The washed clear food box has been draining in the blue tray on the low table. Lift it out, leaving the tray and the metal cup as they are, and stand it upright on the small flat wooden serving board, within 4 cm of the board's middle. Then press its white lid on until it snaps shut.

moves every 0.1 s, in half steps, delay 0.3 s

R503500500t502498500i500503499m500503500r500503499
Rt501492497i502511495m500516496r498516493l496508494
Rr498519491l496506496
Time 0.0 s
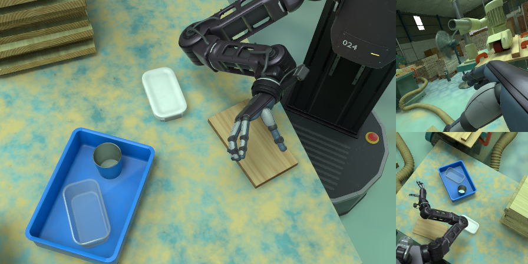C559 R548707365522536410410473467081t513490603i518589604m503590605r489590602l476588586e520734455

Ri502510495m500513496r498517490l495505496
Ri501510494m500507497l496505496
Rr499504497l497505495
Rl498505495
Rl498505495
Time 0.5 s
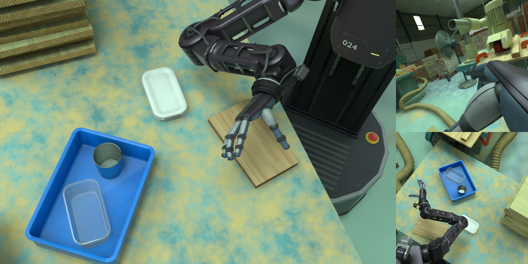C559 R548707365522536410410473467081t513482601i520601599m503606601r487610592l472593582e520734455

Rl498505495
Rl499505495
Rl499505495
Rl499504495
hold
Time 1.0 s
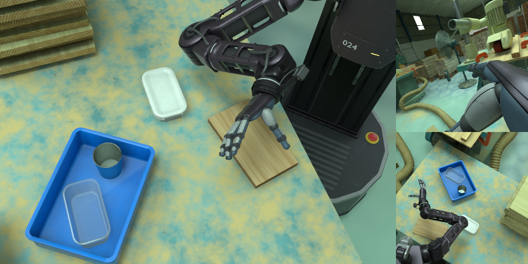C559 R548707365522536410410473467081t514482600i520607595m503609600r487612591l469599577e520734455

Rl499502497
hold
hold
R503498500l499502497
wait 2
R500498500
R483498500503500500500
R459498501506502500500
R431500501510502499500l499502497
R414502501511502497500
R397502501514504497500e469448557
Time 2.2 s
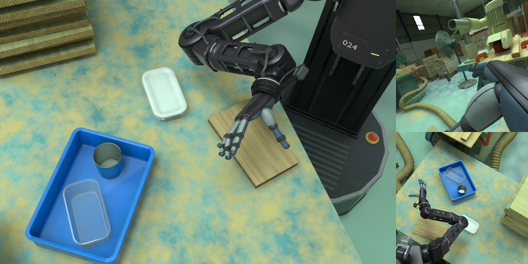C559 R547707365522537410410473466081t514481600i520607595m503609600r487612591l468603573e520734455

R391504501514504497500
R390508503514504497500
R388512501514504497500l499502497
R390516503516504499500
R391520501516504499500
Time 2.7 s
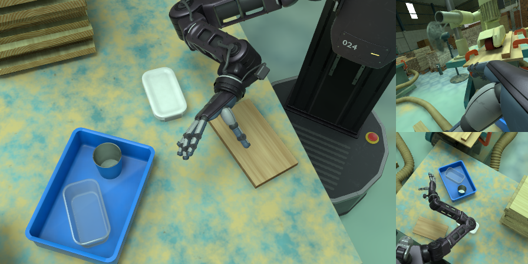C559 R525708365521545414408478466081t514482600i520607595m503609600r487612591l468603572e513724467

R391524501516504499500
R391528501514504497500l499502497
R391530501514504497500
R394534501514504497500e496486479
R398536500514504497500l499502497e497488469
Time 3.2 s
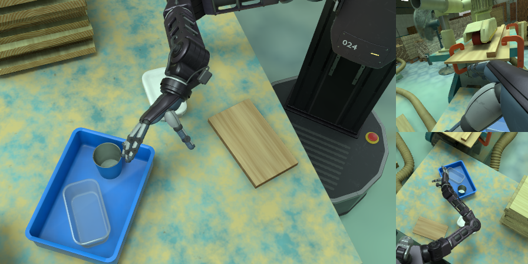C559 R497713366521556420407485466081t514482600i520607595m503609600r487612591l468603572e511717473

R401538500513504499500
R411536501513504499500
R422534501511504500500
R438528500510504499500
R451524498508502500500
